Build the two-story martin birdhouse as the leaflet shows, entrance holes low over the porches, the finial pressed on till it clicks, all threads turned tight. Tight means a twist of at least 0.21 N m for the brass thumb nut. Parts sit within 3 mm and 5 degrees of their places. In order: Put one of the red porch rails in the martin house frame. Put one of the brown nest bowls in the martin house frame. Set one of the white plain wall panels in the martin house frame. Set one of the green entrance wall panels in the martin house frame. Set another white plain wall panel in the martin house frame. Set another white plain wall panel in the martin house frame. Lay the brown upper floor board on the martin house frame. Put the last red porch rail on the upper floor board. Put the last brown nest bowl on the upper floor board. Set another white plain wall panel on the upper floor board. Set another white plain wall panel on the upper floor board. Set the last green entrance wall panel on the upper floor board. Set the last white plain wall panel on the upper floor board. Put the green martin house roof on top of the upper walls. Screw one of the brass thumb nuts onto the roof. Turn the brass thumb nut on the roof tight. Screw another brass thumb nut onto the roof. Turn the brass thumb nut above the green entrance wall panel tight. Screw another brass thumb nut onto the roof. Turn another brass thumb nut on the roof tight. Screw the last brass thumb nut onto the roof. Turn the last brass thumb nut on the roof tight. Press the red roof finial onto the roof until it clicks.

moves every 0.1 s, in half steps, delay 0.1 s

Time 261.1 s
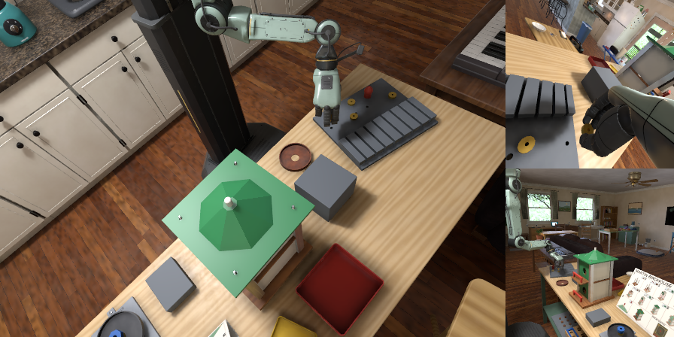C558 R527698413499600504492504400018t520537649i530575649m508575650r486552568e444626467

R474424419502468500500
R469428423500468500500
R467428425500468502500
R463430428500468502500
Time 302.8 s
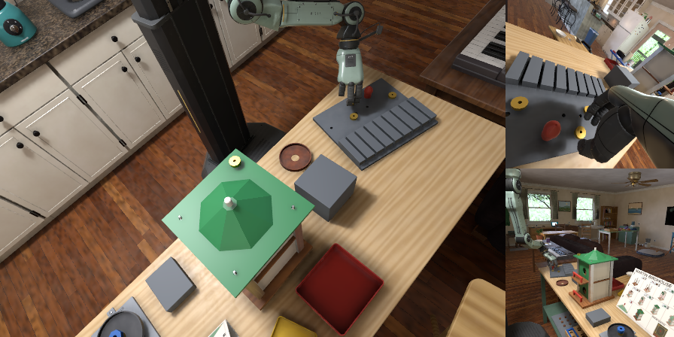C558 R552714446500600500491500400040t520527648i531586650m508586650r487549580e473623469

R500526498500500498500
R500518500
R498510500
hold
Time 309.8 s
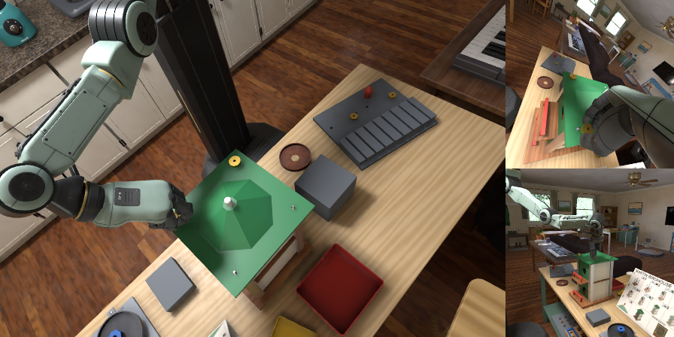C558 R430637309500600500598500519017t520538648i532575650m507574650r487552567e423576381

hold
R504504510
R507508516
R505514516t500510497i498494498
R502516510
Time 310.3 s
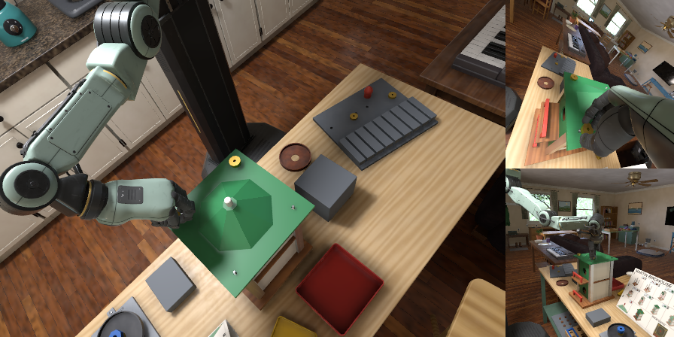C558 R431638311500600500598500519017t520538648i532575650m507574650r487552567e424580383

R502516506
R500512502
R500508500
hold
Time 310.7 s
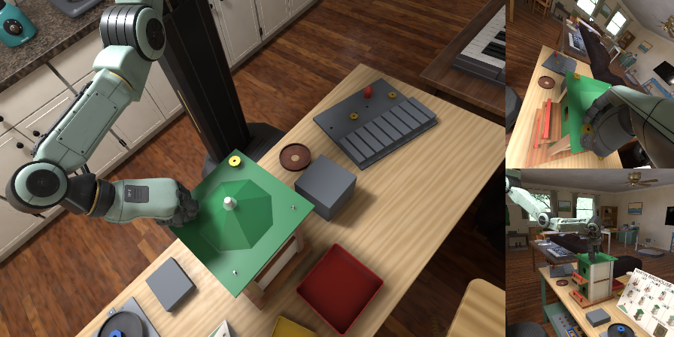C558 R431641312500600500598500519017t519538648i531574650m507574650r487552567e424581384

hold
hold
hold
R500500500500508500500
R500500500500522500500
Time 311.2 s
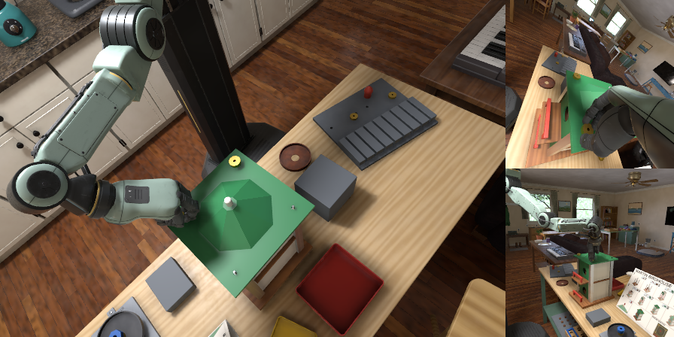C558 R431641312500600500598500519017t519537648i531574650m507574650r487552567e424581384

R498500500500538500500
R498502502500554500500
R498502502498564500500
R498502502498572500500
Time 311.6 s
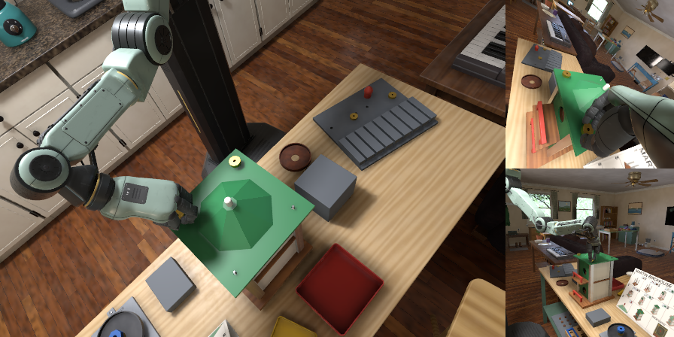C558 R431641312500600500599500485017t519538648i531574650m507574650r487552567e425595395

R498502502500576500500
R498502502500578500500
R498502504498580500500
R498500504498574500500
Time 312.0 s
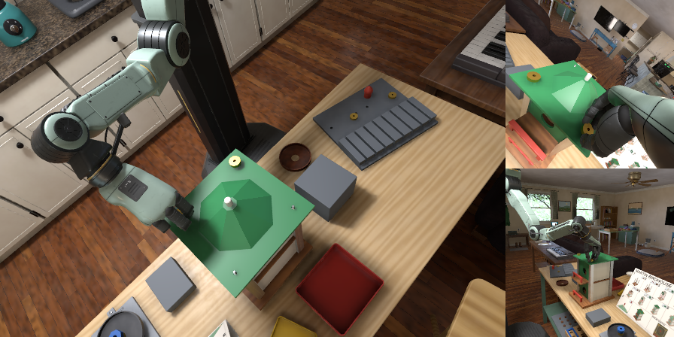C558 R431641312500600500575500434017t519538648i531574650m507574650r487552567e429608410

R498500504500564500500
R498502504500546502500
R498502504500526502500
hold
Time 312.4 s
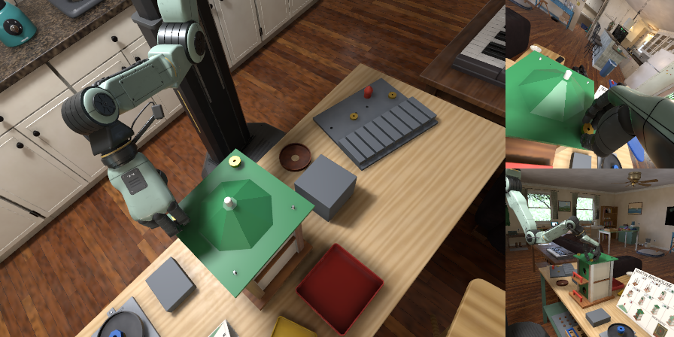C558 R431641313500600499542499409017t519538648i531575650m507575650r487552567e434613417

R498500502500502500500
hold
hold
Rt501506499i499495499m500496499
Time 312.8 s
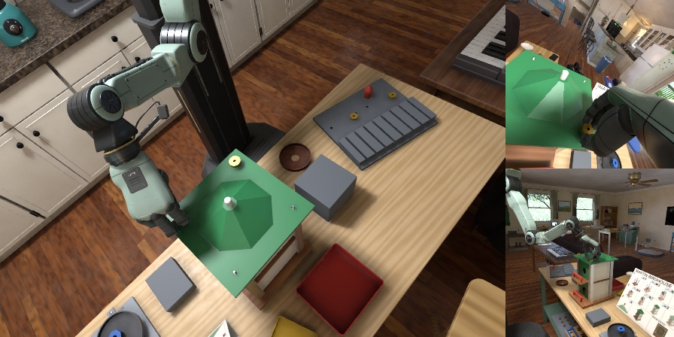C558 R431641313500600499539499408017t519538648i531575650m507575650r487552567e434613418

R496500502498500500500t500501500i500499500m500499500
R496500502494500498500t500499500i500501500m500501500
R494500502490500496500
R490498500480500491500t500499500i500501500
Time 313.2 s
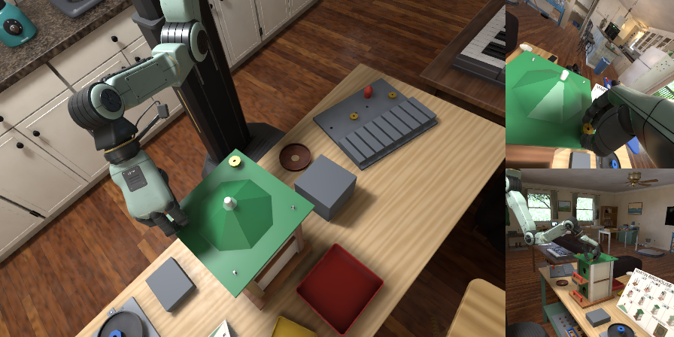C558 R431641313502600495539494408021t519537648i532577650m507577650r487552567e434615420

R488496499471500487500t500499500m500501500
R488496499475500489500t500496500i499502500m500504500
R492496500484500493500t500492500i499506499m500507500r500498504
R498500500490500496500i499507499r500499506
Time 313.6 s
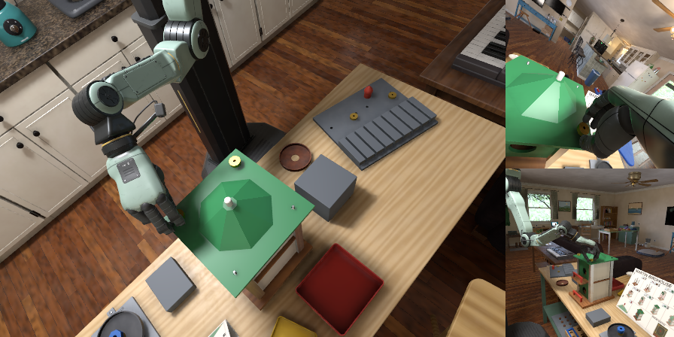C558 R429640312510597478538476411028t519533648i531580650m507580650r487551568e433618427

Rt500496500i500504500m501504500r500499506
Rr500499507
hold
Ri500499500r500498505
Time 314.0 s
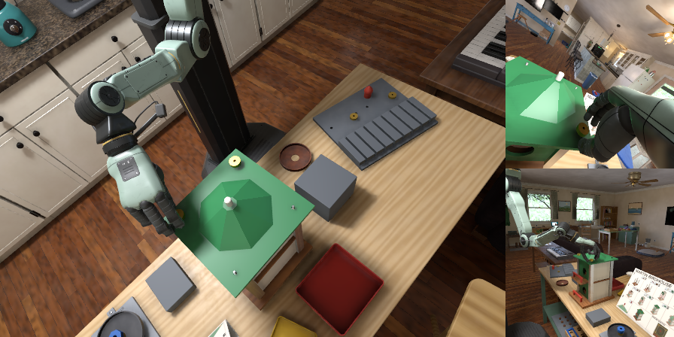C558 R429640312510597476538474411036t519529648i531584650m508584650r487549577e433618428

hold
hold
hold
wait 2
R506498494
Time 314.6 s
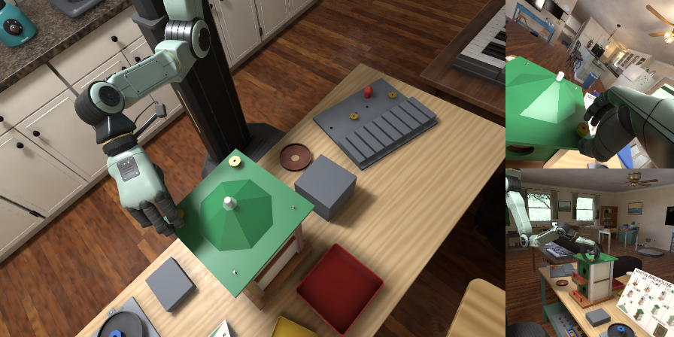C558 R429640312510597476538474411036t519529648i531584650m508584650r487548579e433618428

R514498489
R518500493
R518500499
R524500499t501502500
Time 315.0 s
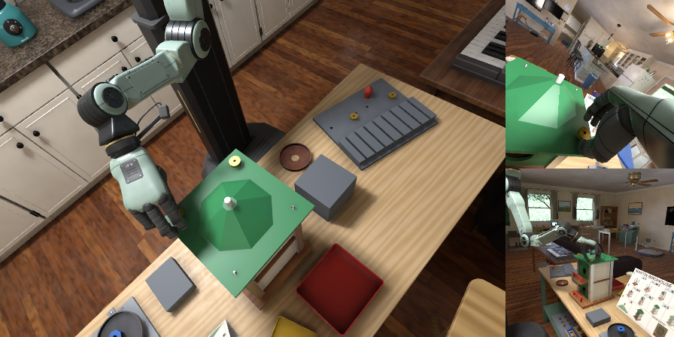C558 R432640311510597476538474411039t518526649i531584650m508584650r487548579e434618428

R530500493t502503500
R531500483t504505500
R529502473t504508500
R518502463t503511499
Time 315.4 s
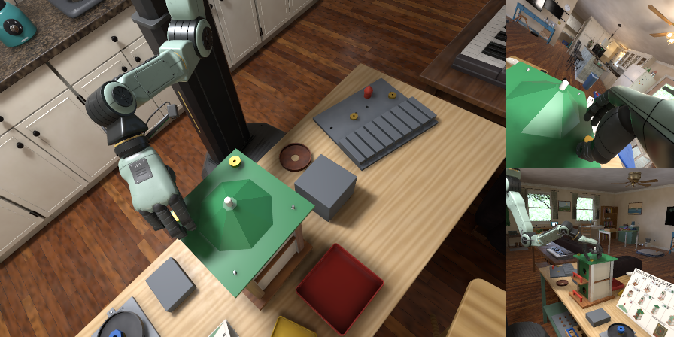C558 R438640308510597477538475411043t522522649i531584650m508584650r487548579e436618426

R506500460t499512499
R490496464
R479496477t498502500
R471498489t498497500
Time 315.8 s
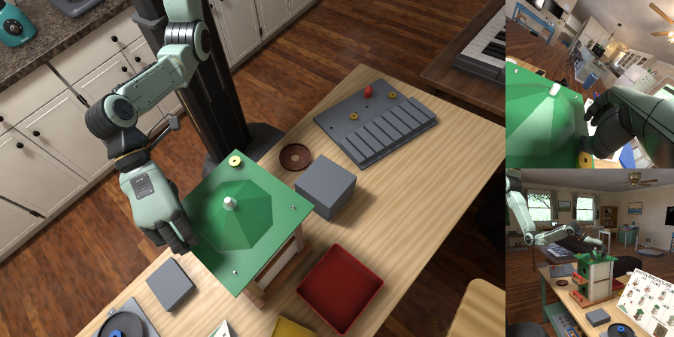C558 R437640301510597477538475411031t521533649i531584650m508584650r487548579e435615420

R470500501t499495500
R475502513
R477504523t499494501
R485504533
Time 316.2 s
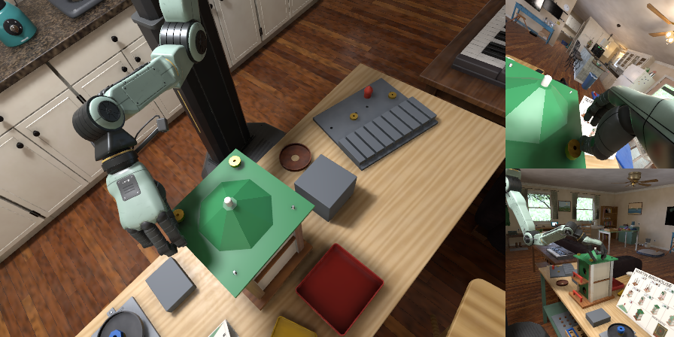C558 R431640302510597476538474411030t519535647i531584650m508584650r487548579e433615421

R496504538t501491502
R510504538t502491501
R523502529t504493501
R533502515t506496500
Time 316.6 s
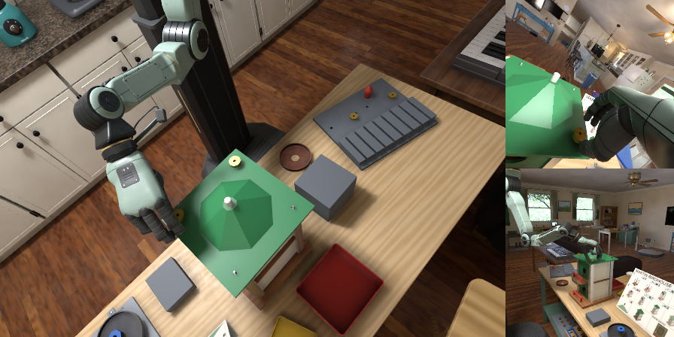C558 R431640310510597476538474411040t515525649i531584650m508584650r487548579e434618427

R536502500t506499500
R533502487t505502500
R529504477t505506500
R519502467500500498500t504510500
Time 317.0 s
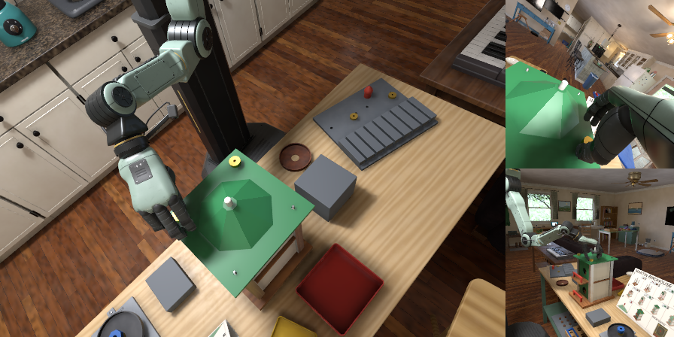C558 R437640308510597477538475411047t521518649i531584650m508584650r487548579e436618426

R508502462t501512499
R494498462t498512499
R481496471t496508499
R471498487t496503500
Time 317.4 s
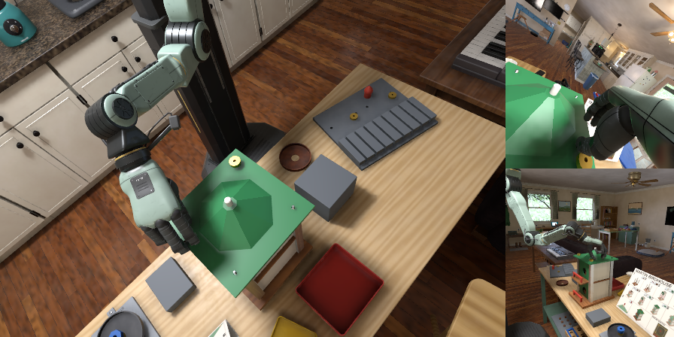C558 R437640301510597477538475411033t522531649i531584650m508584650r487548579e435615420

R470500501t497498500
R475502513
R477504523t498495500
R485504533t499492501
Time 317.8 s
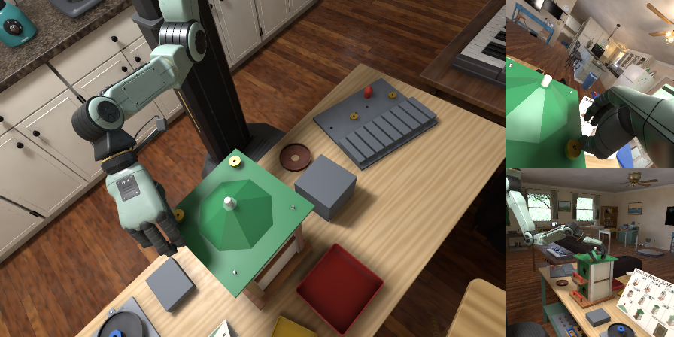C558 R431640302510597476538474411030t519535648i531584650m508584650r487548579e433614420

R496502536t501491501
R510502536t502490502
R523502529t504493501
R533502517t506496501
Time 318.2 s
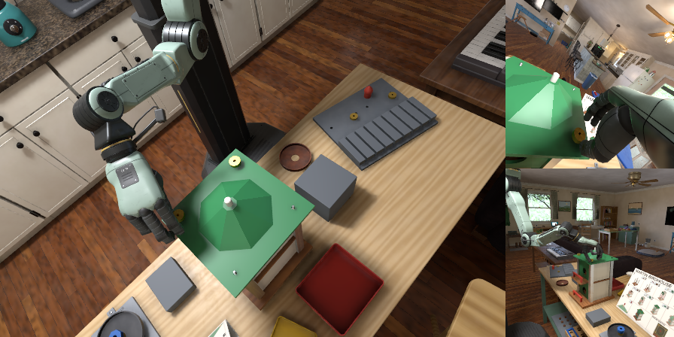C558 R430640309510597476538474411039t516525649i531584650m508584650r487548579e433617425

R536502502t506500500
R533502487t505503500
R529504475t505506500
R519502467t503509500
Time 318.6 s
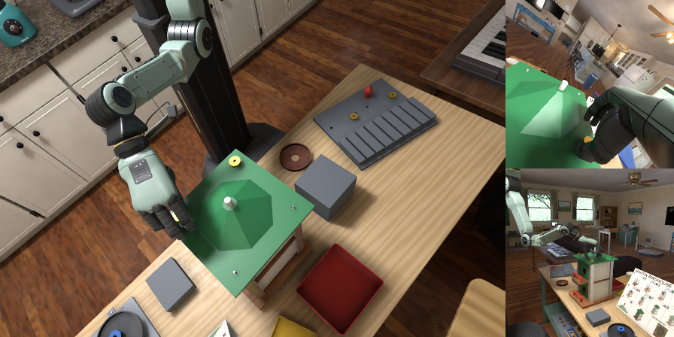C558 R437640308510597477538475411045t522519649i531584650m508584650r487548579e436618426

R508500462t500511499
R494498462t497510499
R481498471t496507499
R473498487t497501500
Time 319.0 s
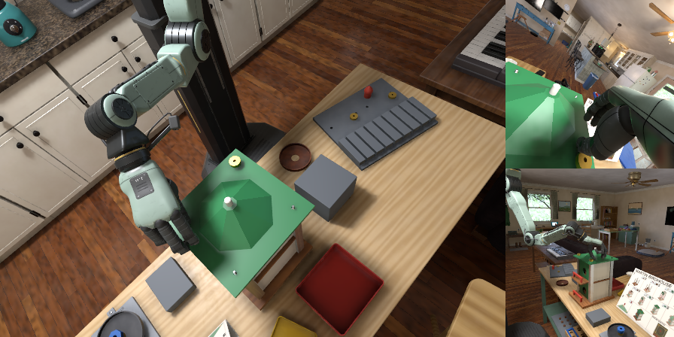C558 R437640301510597477538475411033t522531649i531584650m508584650r487548579e435615420

R472500501t497498500
R473502515t498497500
R475504525
R485504533t499493501
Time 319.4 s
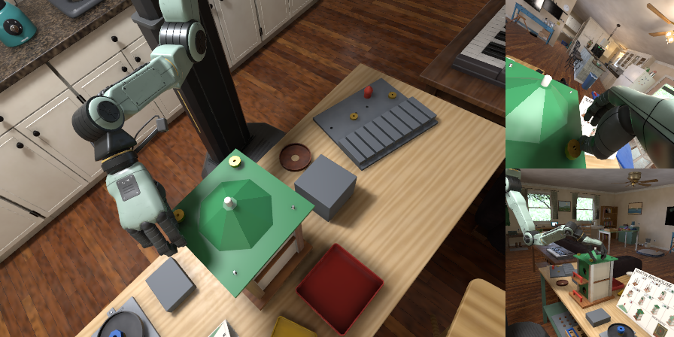C558 R431640302510597476538474411030t519535648i531584650m508584650r487548579e433614420

R496504536t501491502
R510504536t502490502
R523500529t504492501
R533500517t506496500
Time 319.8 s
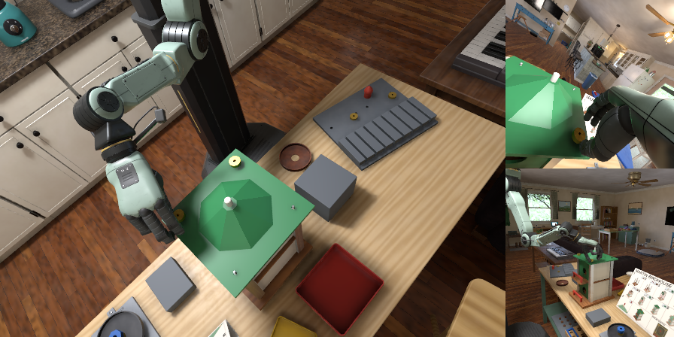C558 R430640309510597476538474411038t515527649i531584650m508584650r487548579e433617425

R536502502t506499500
R533502487t505503500
R529504475t504506500
R519502467t503509500
